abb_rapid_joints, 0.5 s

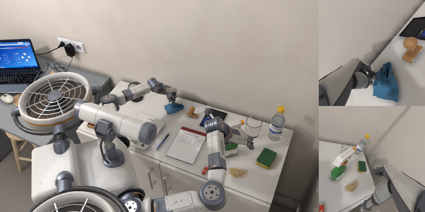R joints 99 16 -81 84 -117 88 -113, 531 9 232, 0 0 -100, 100 0 0, 96, tips 15 -12 123, 21 106 124, 4 106 125, -13 107 122, -28 104 102. L joints -3 76 2 75 65 -49 18, 421 571 38, 0 2 -100, -88 -47 -1, 0, tips 14 -63 114, 23 -47 122, 4 -42 119, -10 -43 56, -22 -42 51. Torso joints 485. Camera 95 -703 1303, 14 70 -70, 95 -29 -10
T_ROB_R: MoveAbsJ [99.2,15.5,-81.3,84.1,-116.6,87.9,-113.1], vmax, fine, tool0;
T_ROB_R: g_MoveTo 96.0;
T_ROB_R: Set_thumb [14.9,-12.0,123.1];
T_ROB_R: Set_index [21.1,105.6,124.2];
T_ROB_R: Set_middle [3.9,106.3,125.3];
T_ROB_R: Set_ring [-12.6,106.7,121.6];
T_ROB_R: Set_little [-28.2,104.3,102.2];
T_ROB_L: MoveAbsJ [-3.0,75.9,1.8,75.1,65.2,-49.1,17.6], vmax, fine, tool0;
T_ROB_L: g_MoveTo 0.0;
T_ROB_L: Set_thumb [14.3,-63.1,114.4];
T_ROB_L: Set_index [22.9,-46.9,122.2];
T_ROB_L: Set_middle [4.4,-41.8,118.7];
T_ROB_L: Set_ring [-10.1,-43.4,55.7];
T_ROB_L: Set_little [-22.0,-41.7,50.6];
Set_torso [484.9];

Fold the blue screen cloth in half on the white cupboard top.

T_ROB_L: MoveAbsJ [-9.2,78.0,6.0,85.2,53.1,-56.7,43.4], vmax, fine, tool0;
T_ROB_L: g_MoveTo 8.4;
T_ROB_L: Set_thumb [15.2,-33.4,124.1];
T_ROB_L: Set_index [24.8,-60.7,125.6];
T_ROB_L: Set_middle [6.0,-58.3,124.9];
T_ROB_L: Set_ring [-10.0,-40.7,64.9];
T_ROB_L: Set_little [-21.0,-39.1,58.7];
